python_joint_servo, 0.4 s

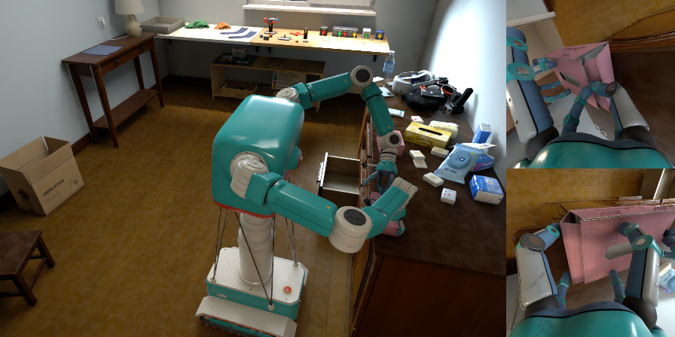R joints 82 36 -73 85 93 -66 17, 510 -35 61, 1 37 -93, 70 66 27, 98, tips 0 -56 123, 57 0 125, 0 55 125, -56 0 123. L joints 106 53 -127 95 7 28 103, 497 117 70, 2 -72 -69, -49 60 -64, 0, tips 0 5 123, 94 0 110, 0 -7 123, -58 0 125. Torso joints 318. Base. Camera 299 -1032 924, -24 78 -58, 96 29 0
right.servo_j([1.424, 0.631, -1.282, 1.480, 1.628, -1.146, 0.289])
right.gripper.move(0.098)
right.move_thumb(0.000, -0.056, 0.123)
right.move_index(0.057, 0.000, 0.125)
right.move_middle(0.000, 0.055, 0.125)
right.move_ring(-0.056, 0.000, 0.123)
left.servo_j([1.848, 0.918, -2.212, 1.666, 0.131, 0.496, 1.791])
left.gripper.move(0.000)
left.move_thumb(0.000, 0.005, 0.123)
left.move_index(0.094, 0.000, 0.110)
left.move_middle(0.000, -0.007, 0.123)
left.move_ring(-0.058, 0.000, 0.125)
torso.move(0.318)
base.move(0.000, 0.000, 0.000)

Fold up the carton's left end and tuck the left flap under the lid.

right.servo_j([1.425, 0.618, -1.289, 1.464, 1.635, -1.160, 0.284])
right.gripper.move(0.102)
right.move_index(0.056, 0.000, 0.123)
right.move_middle(0.000, 0.059, 0.120)
left.servo_j([1.753, 1.054, -2.126, 1.726, 0.076, 0.440, 1.593])
left.move_thumb(0.000, 0.005, 0.122)
left.move_index(0.093, 0.000, 0.110)
left.move_middle(0.000, -0.005, 0.122)
left.move_ring(-0.058, 0.000, 0.123)
